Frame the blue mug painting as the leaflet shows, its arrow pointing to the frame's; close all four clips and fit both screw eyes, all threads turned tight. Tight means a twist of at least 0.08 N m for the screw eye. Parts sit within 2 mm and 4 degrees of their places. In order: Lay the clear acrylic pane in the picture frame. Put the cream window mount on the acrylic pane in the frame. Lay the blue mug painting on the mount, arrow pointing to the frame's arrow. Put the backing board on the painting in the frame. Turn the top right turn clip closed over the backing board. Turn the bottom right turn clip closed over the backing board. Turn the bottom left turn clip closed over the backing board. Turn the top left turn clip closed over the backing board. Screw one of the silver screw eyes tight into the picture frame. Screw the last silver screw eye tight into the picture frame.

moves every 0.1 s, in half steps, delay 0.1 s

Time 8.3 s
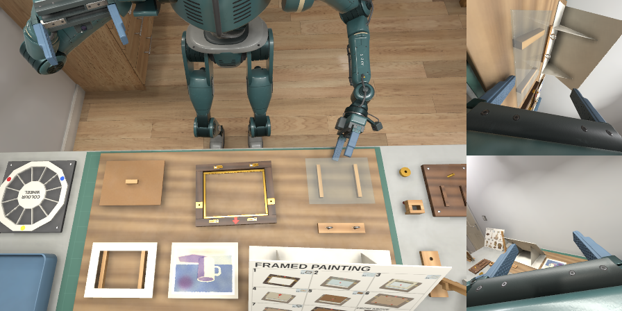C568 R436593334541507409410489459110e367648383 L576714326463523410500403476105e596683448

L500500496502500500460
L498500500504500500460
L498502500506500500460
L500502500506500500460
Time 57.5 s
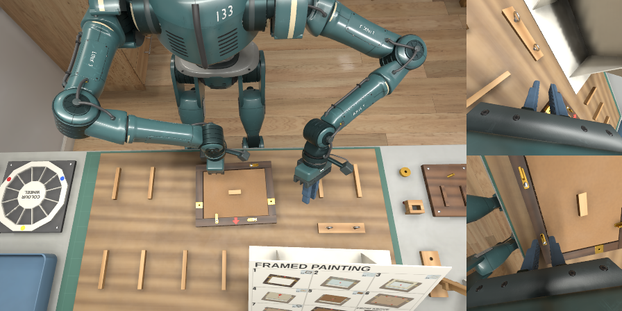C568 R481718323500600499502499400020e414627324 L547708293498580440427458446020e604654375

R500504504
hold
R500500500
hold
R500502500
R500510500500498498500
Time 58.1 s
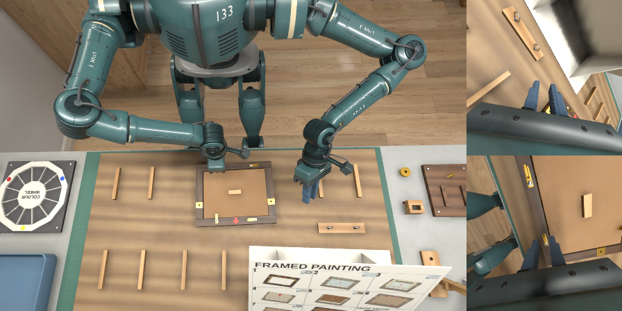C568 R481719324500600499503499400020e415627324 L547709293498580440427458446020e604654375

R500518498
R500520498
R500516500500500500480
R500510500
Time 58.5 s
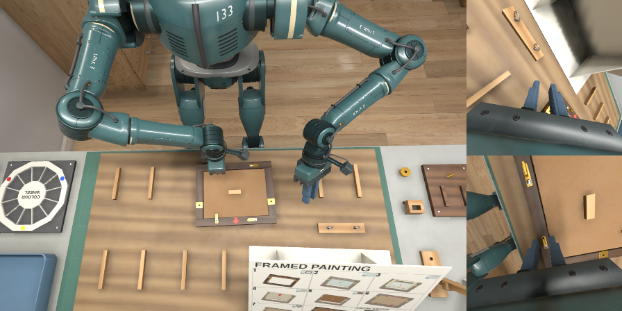C568 R481722324501600499504499400020e415630324 L547709293498580440427458446020e604654375

hold
hold
hold
hold
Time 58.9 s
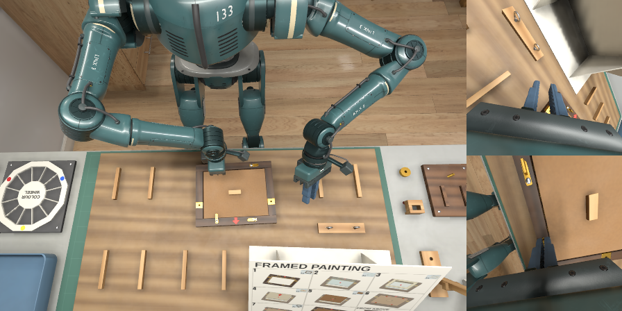C568 R481723324501600499504499400003e415630324 L547709293498580440427458446020e604654375

R500500500500504500500
R500504498500520500500
R500506494500542500500
R499508492500560500500
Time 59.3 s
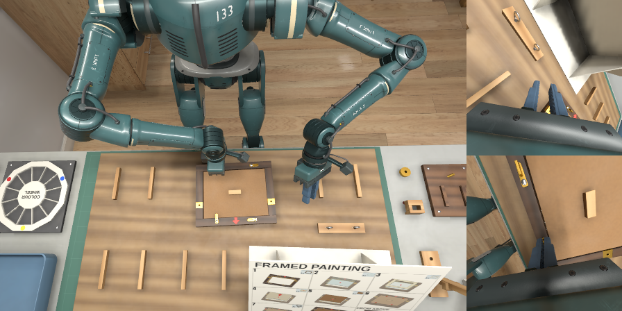C568 R480723323501600499489499401003e415630324 L547708293498580440427458446020e604654375

R499510490500572500500
R497510490500580500500
R495510490500586500500
R493510489500590500500e492504501
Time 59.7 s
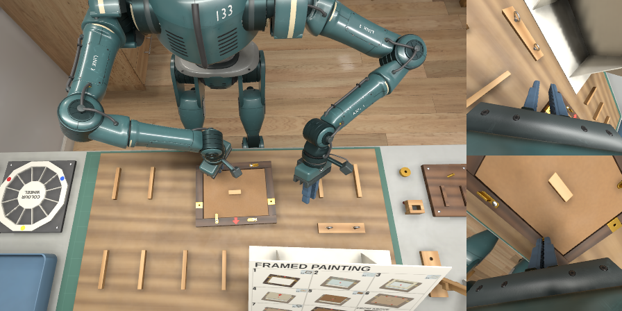C568 R480723321500600499437499422003e413632324 L547708293498580440427458446020e604654375

R491510491500590498500e492506499
R490510493500584498500e490506501
R490510495500578500500
R492510497500566500500
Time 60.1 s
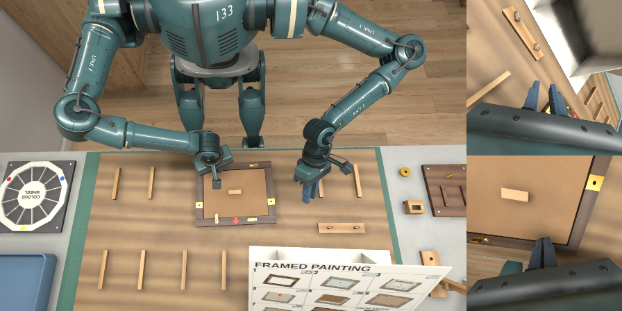C568 R478723320501600499404500472003e411632324 L547708293498580440427458446020e604654375

R494508498500552500500
R496504500500532500500
R498498500
hold
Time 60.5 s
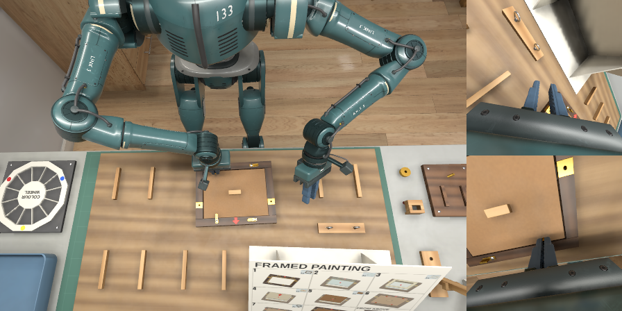C568 R477723320500600499400500496003e410632324 L547709293498580440427458446020e604654375

hold
R500498500500502500517 L494496506504498504500
L485492511507494511500
L473488520513488519500
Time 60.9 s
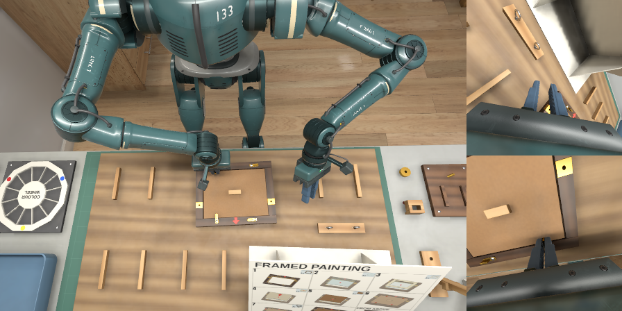C568 R477723320500600499400500497014e410632324 L546708294496581442430457444020e604654375

R500496500 L462488530518482525500
R496486498500500498500 L451492539526476530500
R488472493500502494500 L443496546532474532500
R465466480499506482500 L437502550534472526500
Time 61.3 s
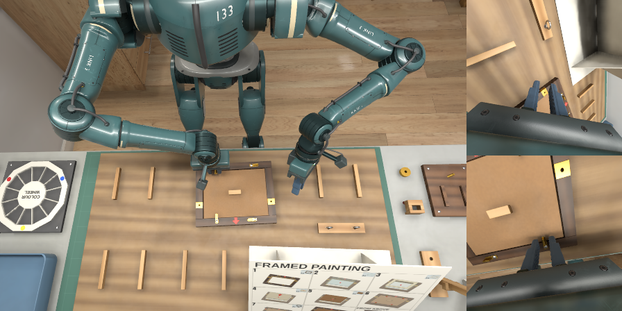C568 R475720319502600499400502498020e407630324 L536706303487589457451456425020e603655372

R440466468496510472500 L434510554539468521500
R421470459492514469500 L434518556541466515500
R415472454486516469500e370490559 L434526556540464507500
R409474452482516473500 L438534554536464496500
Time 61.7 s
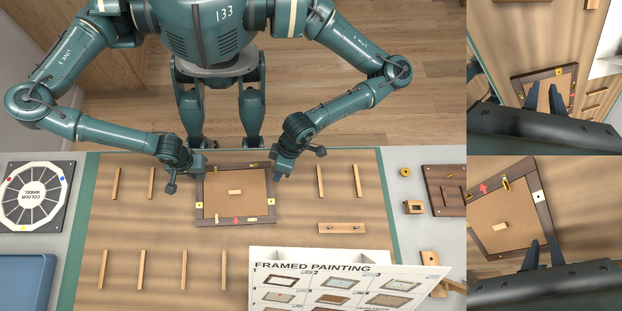C568 R460713311524597491403524506020e380628334 L521709315485597481477477405020e595663362

R405480454482516477500 L447536551531466490500
R401484455479518481500 L457534541523470487500
R398486459475518486500 L468530530517476489500
R396488461472516492500e430508586 L479522521511484491500
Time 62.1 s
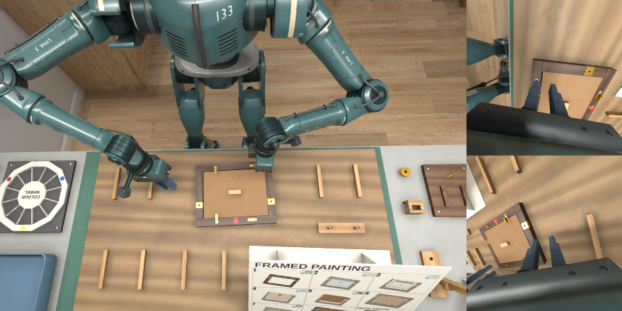C568 R438709301535589471409540513020e359629352 L512716324496600497498497400020e583672354

R396492465472514496500e442508582 L487518511506490494500
R402496469474514500500e455508573 L491512507504494496500
R415500476478512503500 L494508506502496496500
R439502482484508503500 L498506504502498498500
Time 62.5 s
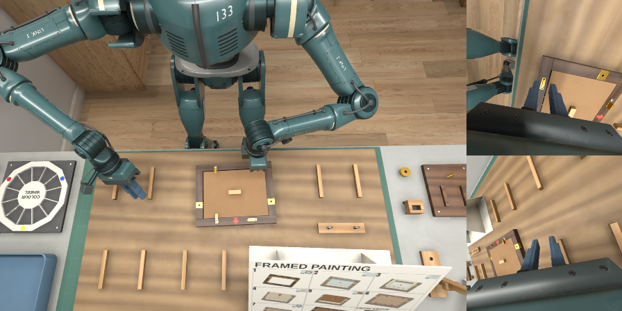C568 R416707295532582452411543513020e349631369 L509719326500600500503500400020e579675352

R461502489490506503500
R480500495
hold
hold
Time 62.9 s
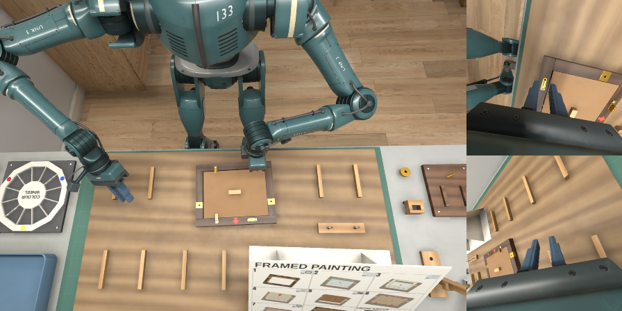C568 R411708294530580447410542514020e347632372 L509720326500600501503501400020e579675353

hold
L502510500
L504518500498500500500
L504520500
L500516500500500500480
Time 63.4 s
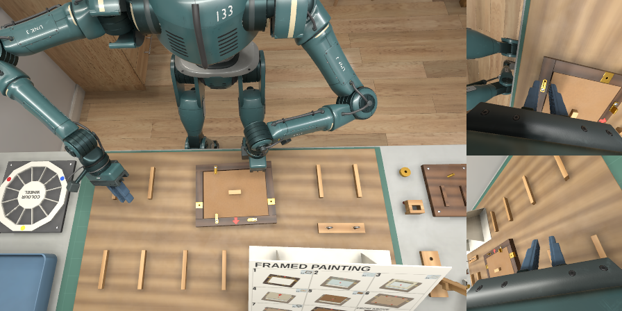C568 R411708294529580447410542514020e347632372 L510722327500600500503500400020e580676354

L500510500
hold
hold
L500502500500502500500
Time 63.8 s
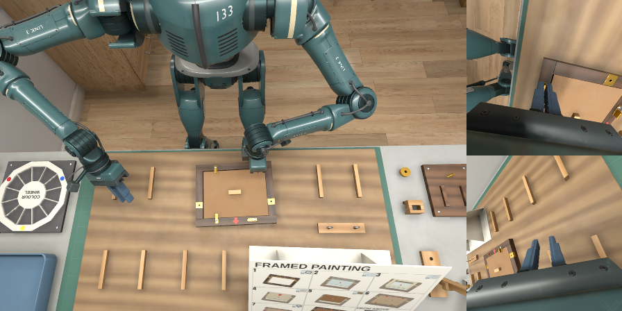C568 R411708294529580447410542514020e347632372 L510724327500600500503500400004e579676354

L500504496500520500500
L500508494500540500500
L499510492500558500500
L497510490500570500500
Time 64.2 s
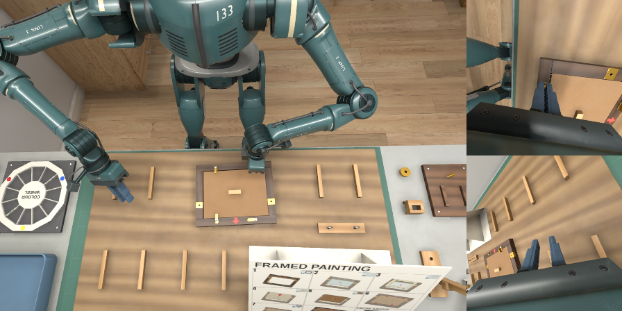C568 R411707294530580447410542514020e347632372 L510724326500600500484500401003e580674353

L495510490500582500500
L493510489500588500500
L491510489498588500500
L491510491498586500500
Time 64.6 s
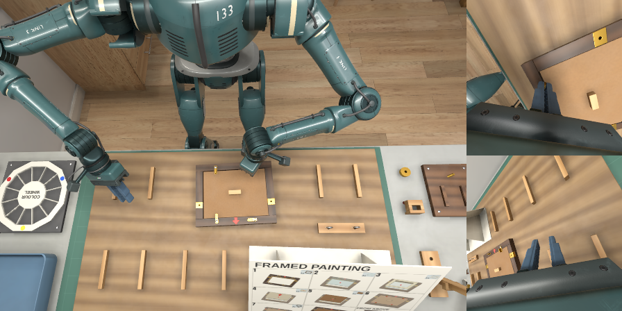C568 R411708294529580447410542514020e347632372 L509724324500600501431500428003e579670349

L488510493498584500500
L488510495498578500500
L490510497498566500500
L492510497498552500500
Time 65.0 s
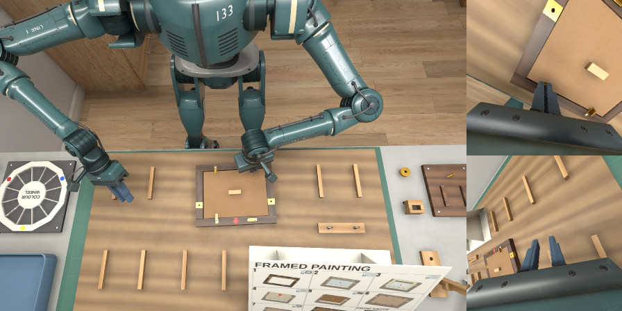C568 R411708294529580447410542514020e347632372 L507724323499600501404500473003e579668346

L494504498498530500500
L496500500
L498498500
hold
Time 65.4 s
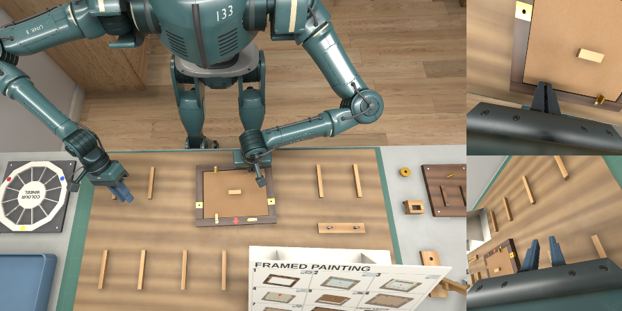C568 R411708294529580447410542514020e347632372 L506724322500600501400500496003e578666345

hold
L498498498500502500517
hold
hold
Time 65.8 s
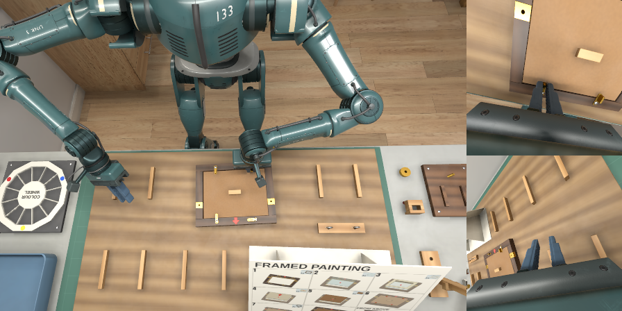C568 R411707294529580447410542514020e347632372 L506724322500600501400500497018e578666345

R500502500
L502494498498498500500
L500478496500494500500
L499468486500484500500
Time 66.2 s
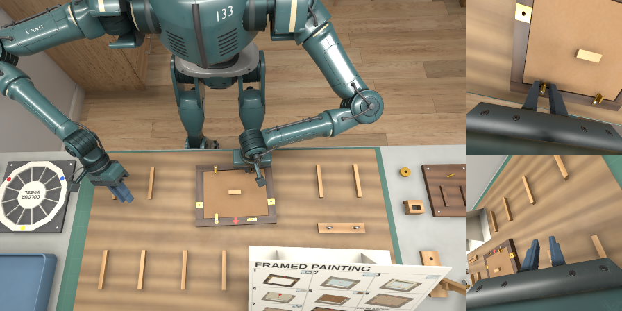C568 R411708294529580447410542514020e347632372 L506721322500600500400500495020e578665345

L498468472500470498500
L499472460502456498500
L497476452502446498500
L497480448502440498500
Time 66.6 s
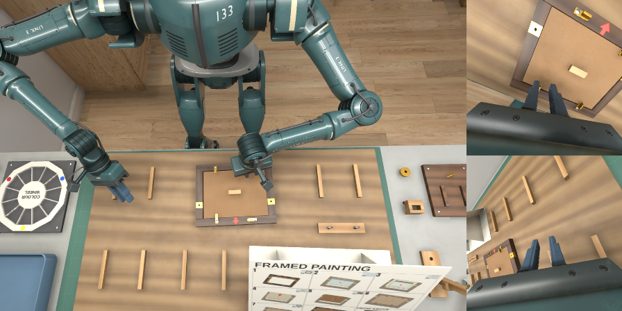C568 R411708294529580447410542514020e347632372 L505715314501600501406501465020e575664341

L496484446500440498500
L498490446500440498500
L498496446498440500500
L498500446498440500500
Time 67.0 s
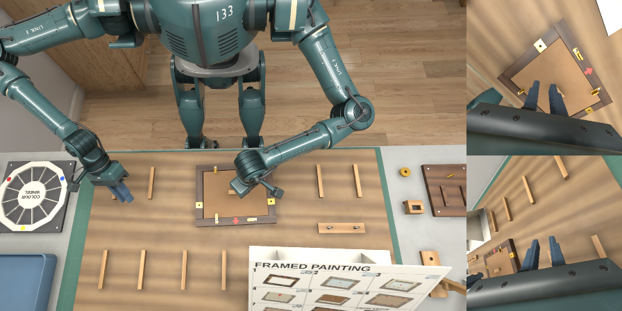C568 R411708294529580447410542514020e347632372 L505713303501600502428503431020e570664338

L495504448498442500500e475498484
L495508448498442500500
L497514448498442500500
L497516450498446502500
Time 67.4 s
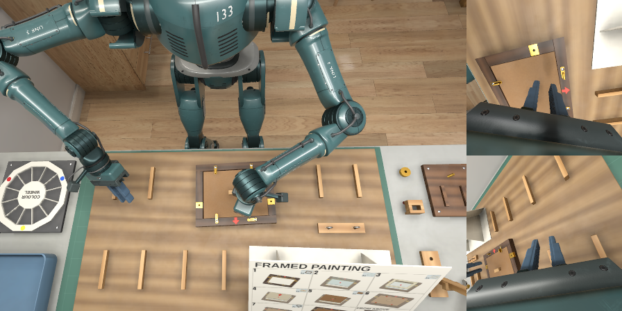C568 R411708294529580447410542514020e347632372 L504715290501600502470502405020e563664335

L497518458498454502500
L498518470498464500500
L499516480498476500500
L499512486498484500500
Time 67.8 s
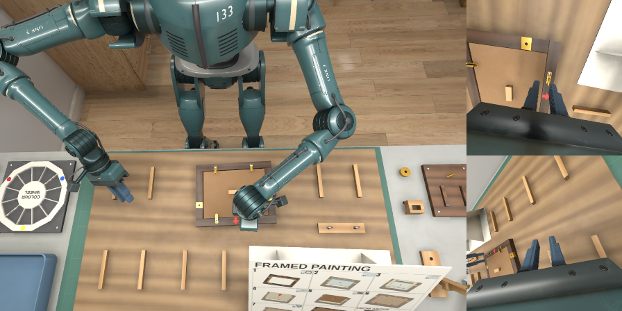C568 R411708294529580447410542514020e347632372 L503718283500600501497501400020e558666334

L499510488498488500500
hold
L500502498500498500500
hold
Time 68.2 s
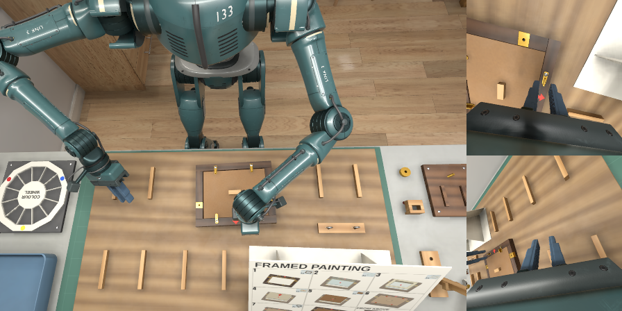C568 R411708294529580447410542514020e347632372 L503720282500600500503500400020e557666333

hold
hold
L502508500
L502518500
L502520500
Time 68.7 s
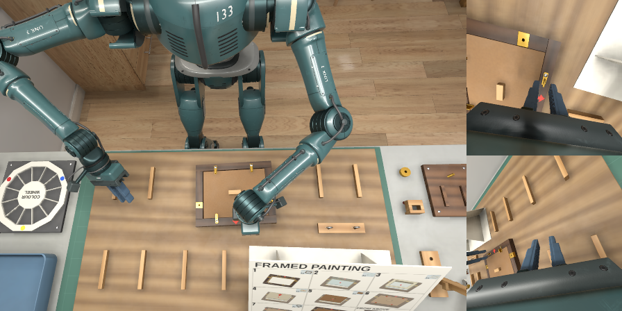C568 R411708294529580447410542514020e347632372 L503722282500600501503501400020e557667334

L500516500500500500480
L500510500
hold
hold
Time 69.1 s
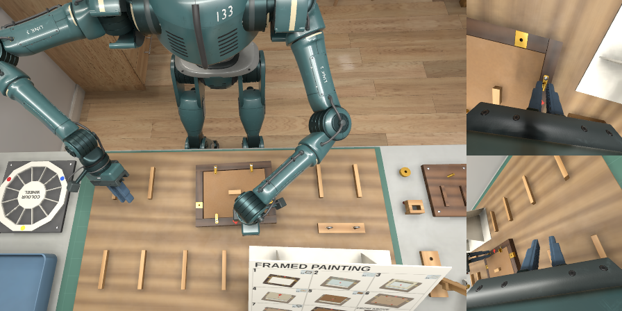C568 R411708294529580447410542514020e347632372 L503724282500600501503501400004e557668334

hold
hold
L502500500500502500500
L502504502500520500500
L502508506500540500500
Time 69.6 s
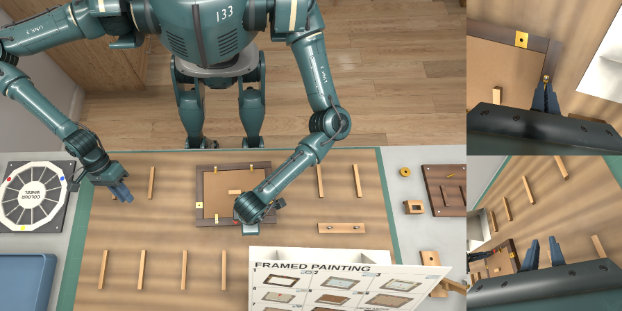C568 R411708294530580447410542514020e347632372 L503724282500600501498501400003e557668334

L501510508500560500500
L503510510500572500500
L505510510500580500500
L507510511500586500500
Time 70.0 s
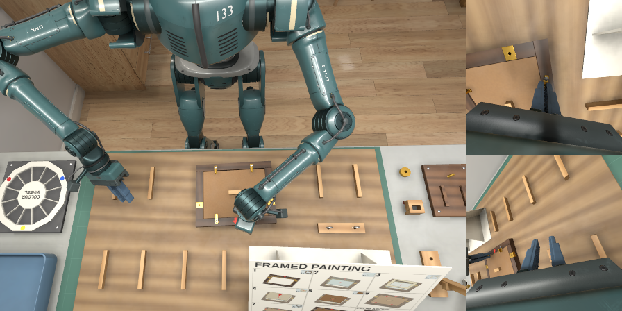C568 R411708294530580447410542514020e347632372 L504724284500600500451500413003e559666334

L509510509500590500500
L512510507500588500500
L512510505500584500500e514484499
L512510503500578498500
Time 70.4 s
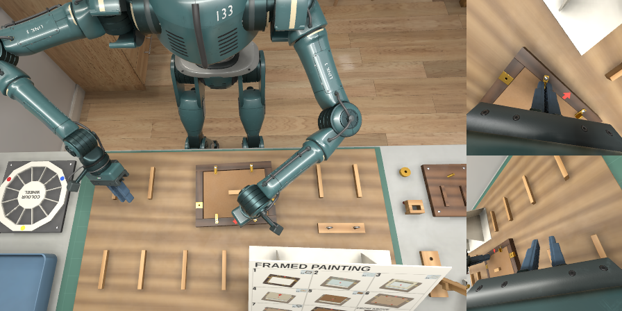C568 R411708294530580447410542514020e347632372 L506724286499600500409500459003e563663334

L510510503500568498500
L508510501500552500500
L504504500500530500500
L502500500
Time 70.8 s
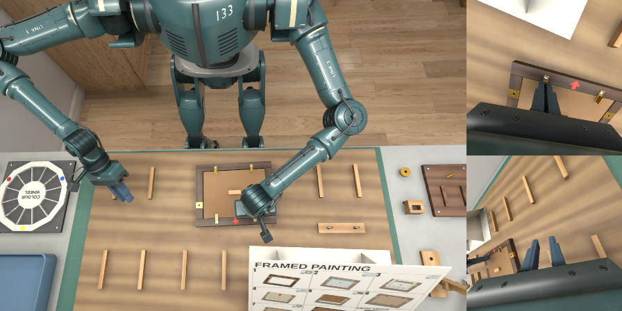C568 R411708294529580447410542514020e347632372 L507724286500600500400500496003e564662334

L500498500500504500500
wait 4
L500496500
hold
hold
hold
L500498500500500500517
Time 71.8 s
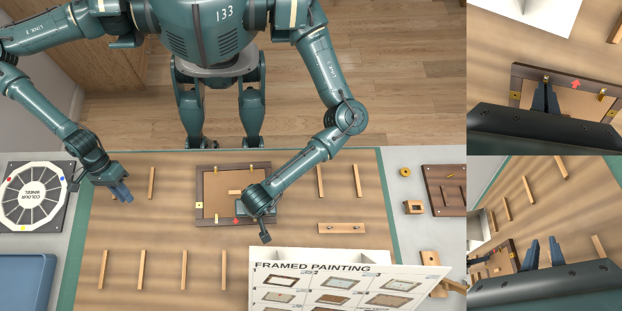C568 R411708294529580447410542514020e347632372 L507724286500600500400500497003e565661334

hold
hold
hold
L502492502502500500510
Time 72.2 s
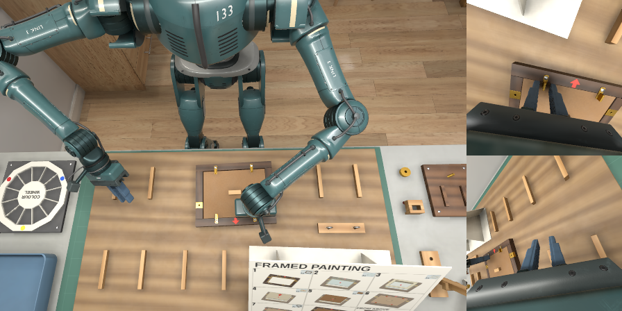C568 R411708294529580447410542514020e347632372 L507723286500600500400500497020e565661334

L504478506502496500500
L513470517500484500500
L526470532500468500500
L544472537500456500500
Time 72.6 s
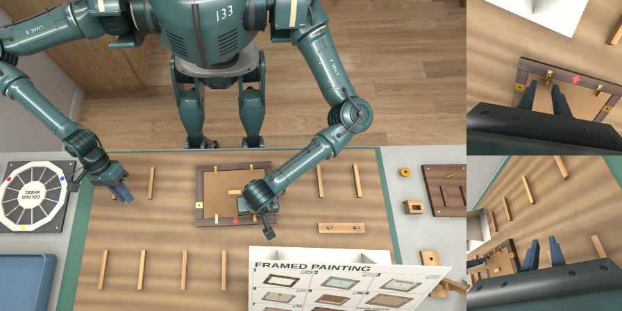C568 R411708294530580447410542514020e347632372 L510718289500600500401500485030e569660336

L560474536500446500500
L572478529500442500500
L583482518502440500500
L588488504502440500500
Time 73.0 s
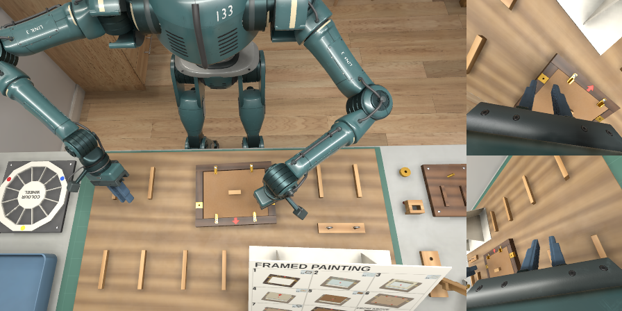C568 R411708294530580447410542514020e347632372 L523713295500600500413500450030e579659342

L593494492500440500500
L594498480500442500500
L592502468500440500500
L587508458500440500500
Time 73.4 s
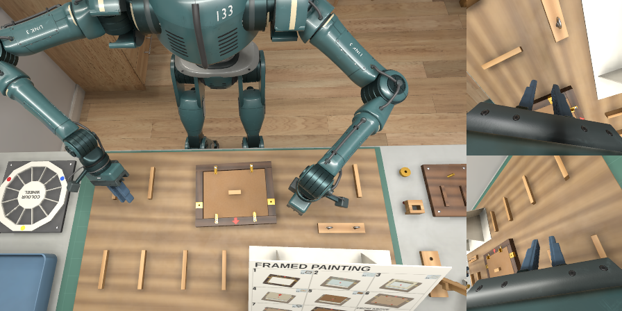C568 R411708294530580447410542514020e347632372 L546712291499600500449500414030e590656352

L580514449500442500500
L566516448500450500500e491496485
L549518451500458500500
L533516460500468498500
